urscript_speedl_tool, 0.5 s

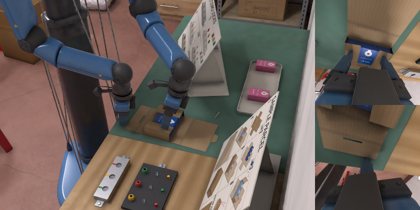R -188 996 1092, -9 99 4, 1 4 -100, 0. L -18 964 1069, -24 97 9, -35 0 -94, 84. Base. Camera 1012, -4 65 76, 100 6 0

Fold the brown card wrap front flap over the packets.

speedl(in_tool([0.019, 0.009, -0.081, -0.02, 0.05, 0.01]), a=5) # right
rq_move(254) # right
speedl(in_tool([0.000, 0.000, 0.000, 0.00, 0.00, 0.00]), a=5) # left
rq_move(27) # left
set_base([0.000, 0.000, 0.000])
